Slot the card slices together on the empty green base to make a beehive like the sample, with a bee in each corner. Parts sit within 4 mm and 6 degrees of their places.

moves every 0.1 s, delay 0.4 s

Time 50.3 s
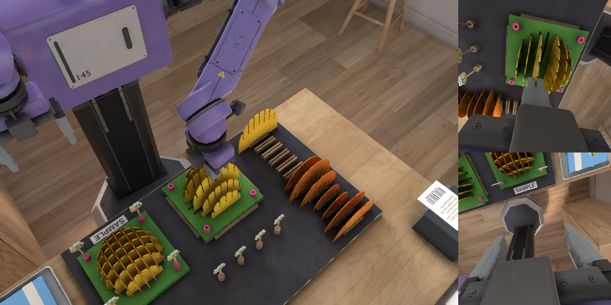C555 R413638350500600500417500444094e329594348 L487676360504600504436500576001e516593431

L500502500
L500505500499501500500
L500507500
L500508500
L499506500
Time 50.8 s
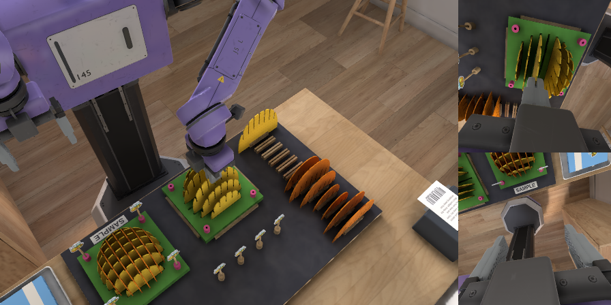C555 R413638350500600500417500444094e329594348 L487678360503600503436500576001e516593431

L499505499500500501500
L500504500499500502500
L501504501498500502500
L502506501498500502500
L502506501498500502500
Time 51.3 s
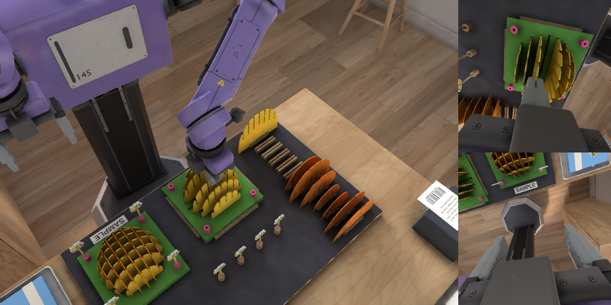C555 R413638350500600500417500444094e329594348 L487681360503600502436500577001e516594430

L501505501
hold
L500504500
hold
hold
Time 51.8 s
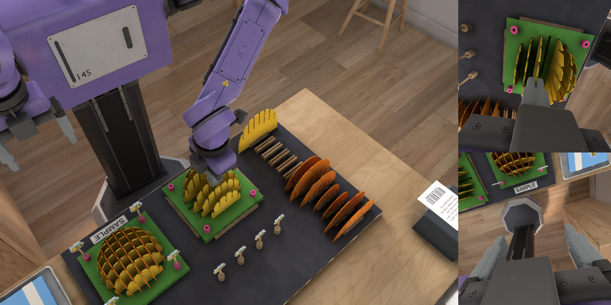C555 R413638350500600500417500444094e329594348 L487682360500600499436501577001e519596432

L500498500
L500493500
L499487499502500498500
L498484498503500497500
L498488499e493495495
L498495500501500498500e497499497
L500499500
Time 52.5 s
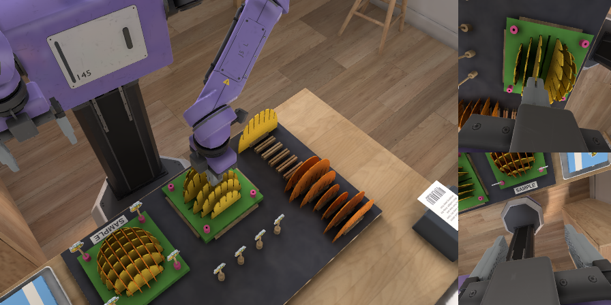C555 R413638350500600500417500444094e329595348 L487680360501600500436500577001e518594432

hold
hold
L500497500
L500495500
L501496500
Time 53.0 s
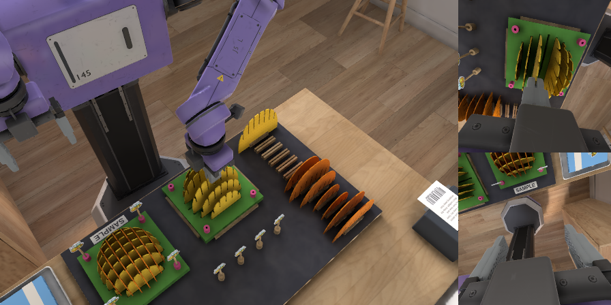C555 R413638350500600500417500444094e329594348 L487677360504600502436501577001e516593431

L501499500
hold
hold
hold
L500503500
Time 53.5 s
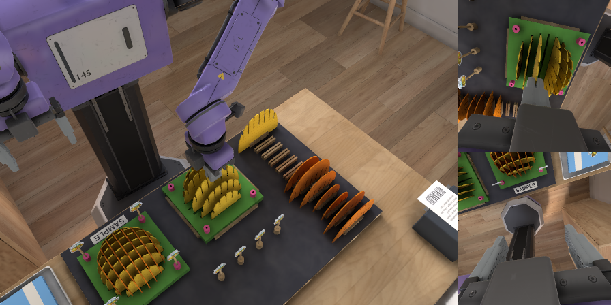C555 R413638350500600500417500444094e329594348 L487676360503600502436501577001e516593431

L500505500
L500508500
L499508500
L499507500
L499505500500500501500
L500504500499500502500
L501504501498500502500
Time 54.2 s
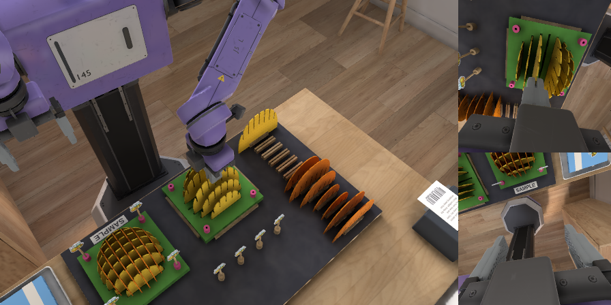C555 R413638350500600500417500444094e329595348 L487678360504600502436501577001e516593431

L502506502498500502500
L502507502498500502500
hold
hold
hold
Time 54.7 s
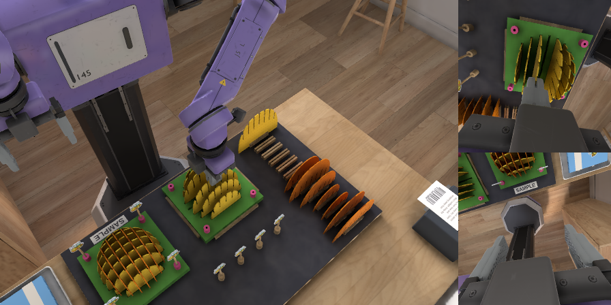C555 R413638350500600500417500444094e329595348 L487680360502600501436500577001e517595431

L500501500500500500510
L500501500500500500507
hold
hold
L500498500
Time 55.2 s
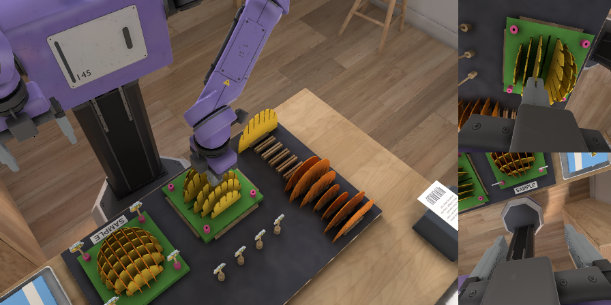C555 R413638350500600500417500444094e329595348 L487682361500600500436501577001e519595432

L500493500
L501487501
L507481506e505495513
L515477514
L525476527
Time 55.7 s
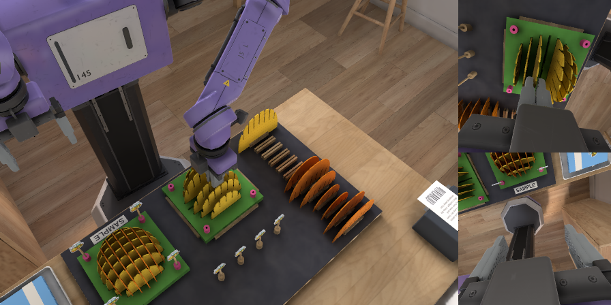C555 R413638350500600500417500444094e329595348 L487682361500600500436500577006e519596432

L531478539500500500506
L532482549e521498556
L531487554e521504561
L529492557501500500500e519510563
L528497557e516515564
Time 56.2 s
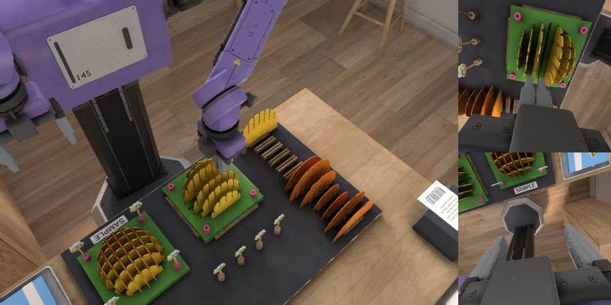C555 R413638350500600500417500444094e329595348 L493673366500600499436501577006e521593439

L526503557e513522562
L524509554e511529559
L521514546e508532550
L517516535e505530538
L511516521e503521521
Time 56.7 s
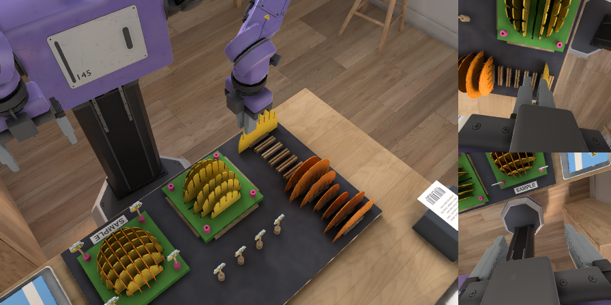C555 R413638350500600500417500444094e329595348 L506669390500600499436501577012e530595466

L506513509e502512508
L502509502501500500500
hold
hold
hold
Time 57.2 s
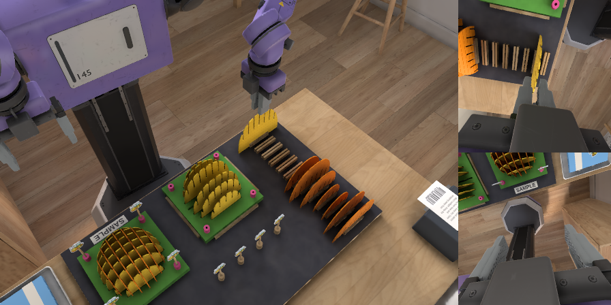C555 R413638350500600500417500444094e329594348 L514675406500600499436501577012e534608488

L500507502
L499514503
L499519503
L500518502
L501513500
L501509499
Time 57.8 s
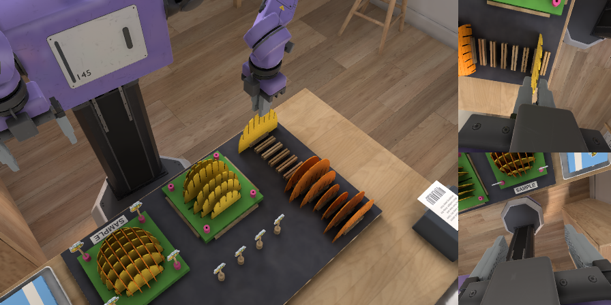C555 R413638350500600500417500444094e329595348 L514677407500600500436500577012e534610487

hold
hold
hold
L500500500500500500487
hold
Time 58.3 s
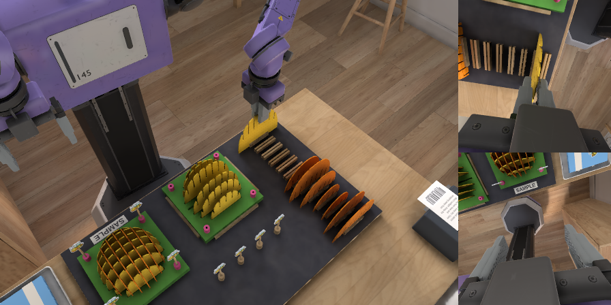C555 R413638350500600500417500444094e329594348 L514683407500600500436500577012e535611487

hold
hold
L500499500
L500493500
L500486500
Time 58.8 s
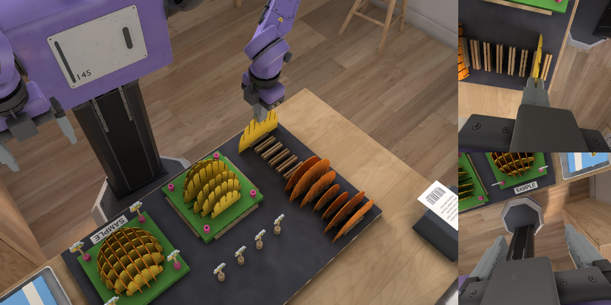C555 R413638350500600500417500444094e329595348 L514684407500600500436500577001e535611486

L500477499
L500473497
L500472485
L499475472
L495479456501500499500e494467453
L488483447
L476488446501500499500
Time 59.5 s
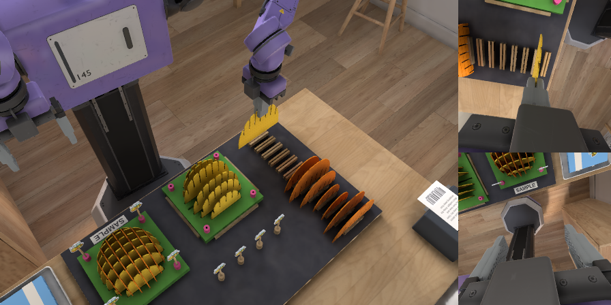C555 R413638350500600500417500444094e329595348 L514676406500600500436500577001e533607486

L466492449501500499500
L458496455e480480442
L454500458500500498500e478486444
L453507461500500499500e477492446
L455513463500500499500e476497448
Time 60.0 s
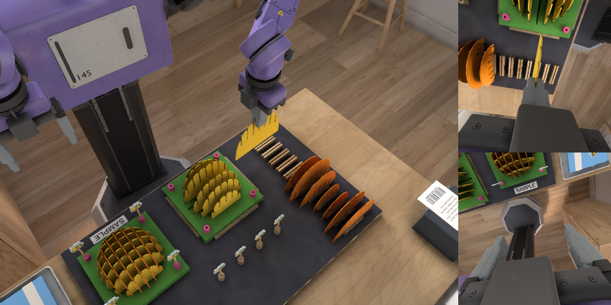C555 R413638350500600500417500444094e330595348 L511668389501600501436500577001e530595468

L462519469e479503456
L470521476e484507465
L482520486
L492516494
L498510499
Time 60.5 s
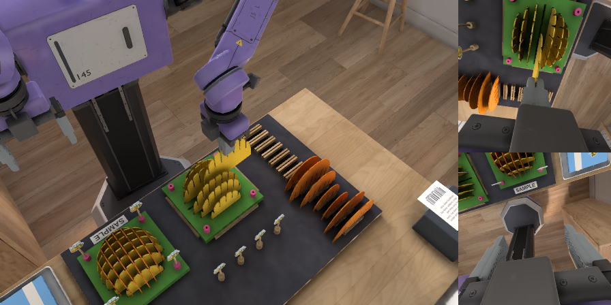C555 R413638350500600500417500444094e329594348 L492669370503600503436500577001e520589443

hold
hold
hold
L501502500
L501505500
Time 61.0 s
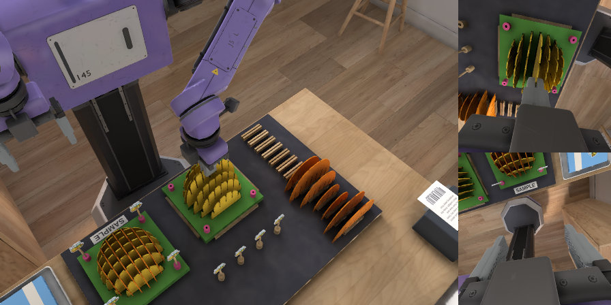C555 R413638350500600500417500444094e329595348 L484677364503600503436500577001e516591433

L501508500
L501508500
L500507500
L499505499499500501500
L499504500498500501500
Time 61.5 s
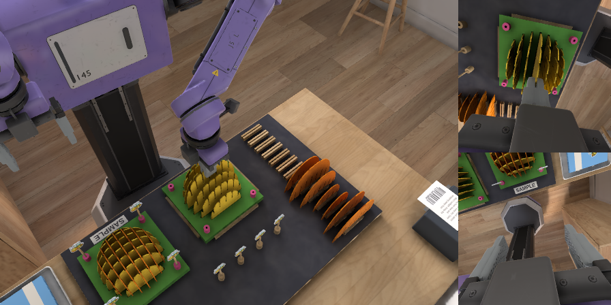C555 R413638350500600500417500444094e329595348 L484678364503600503436500577001e516592432

L501504501498500502500
L502505502498500502500
L502506502
L502505501499500501500
hold
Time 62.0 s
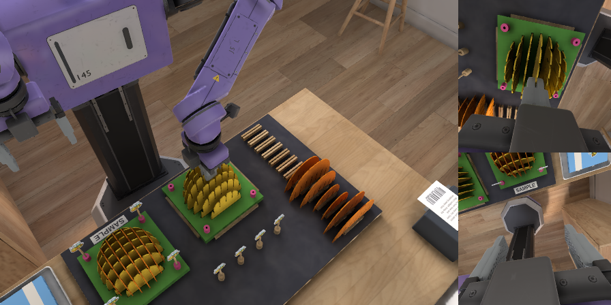C555 R413638350500600500417500444094e329595348 L484681364502600501436500577001e517593432

hold
hold
L500500500500500500510
L500500500500500500507
hold
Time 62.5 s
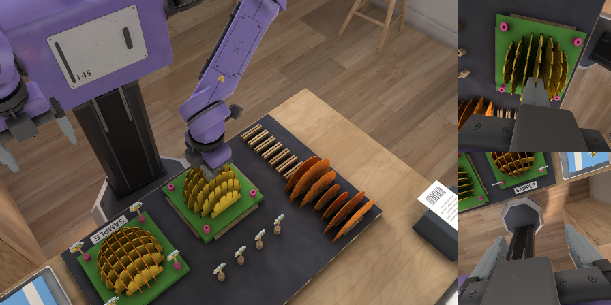C555 R413638350500600500417500444094e329595348 L485683364500600500436500577001e519594433

hold
hold
hold
hold
hold
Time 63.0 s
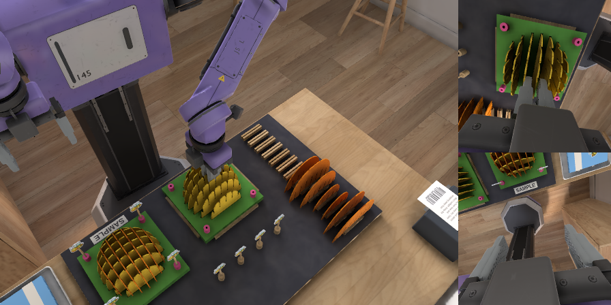C555 R413638350500600500417500444094e329595348 L485683364500600500436500577011e519594433

L500499500
L500493500
L500485500
L501476500e500493508
L505471501e501492511
L519474503e507495516
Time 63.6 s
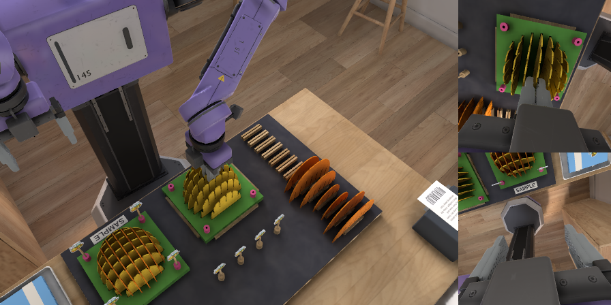C555 R413638350500600500417500444094e329595348 L485682364500600500436500577006e519594433

L535480505500500500506e512499521
L551489506e517506523
L560496507e519511524
L565499507e519514522
L566501506e517515520
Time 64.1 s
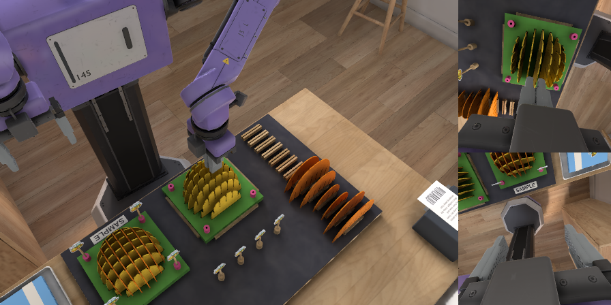C555 R412638350500600500417500444094e329595348 L488672365500600499436500577006e519591437

L566502506e515516517
L565505506e513516513
L563508506e511516509
L560512506e510517505
L550514504
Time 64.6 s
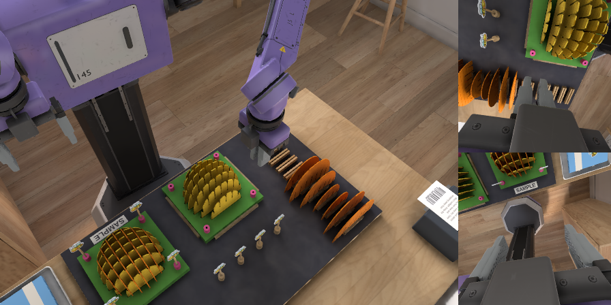C555 R413638350500600500417500444094e329594348 L515671367499600499436500577012e527596448

L539515503
L523514501
L511513501
L502508500
L500504500
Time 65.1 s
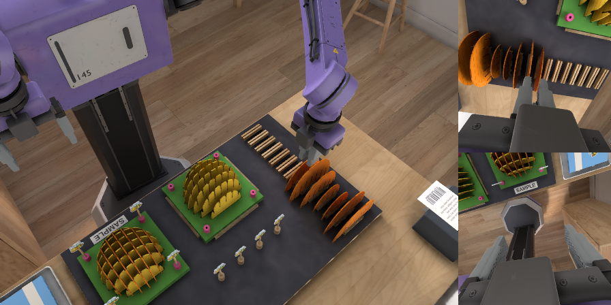C555 R413638350500600500417500444094e329595348 L540675370499600500436500577012e532603452

hold
hold
L499505501501500500500
L498509502
L498512502
L499512501
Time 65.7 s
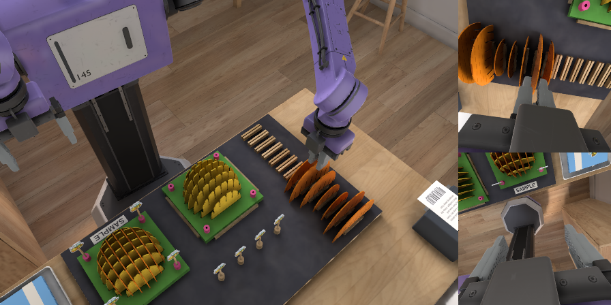C555 R413638350500600500417500444094e329594348 L545679370500600500436500577012e533606452

L500509500
L501506499
hold
hold
hold
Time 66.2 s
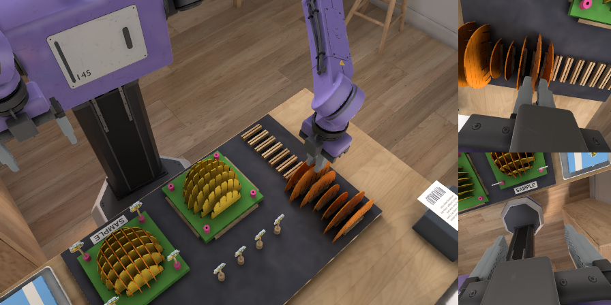C555 R413638350500600500417500444094e329594348 L544683371500600500436500577012e533607451

L500500500500500500487
hold
hold
hold
L500499500
